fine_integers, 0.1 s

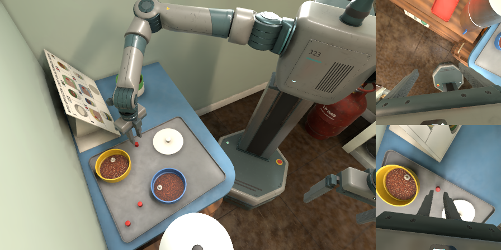R 469 -601 72, 0 0 -100, -97 23 0, 31. L 560 99 319, 0 0 -100, 0 -100 0, 128. Base. Camera 869 -239 902, -55 -18 -81, -38 92 6
46875,-60124,7223,19426,-24677,-57,3114,55993,9873,31866,-31401,-15,29,12800,0,0,0

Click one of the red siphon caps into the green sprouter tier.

46868,-60512,5781,19426,-24675,-59,3114,56005,9865,31851,-31390,-15,24,12800,6,-7,-3
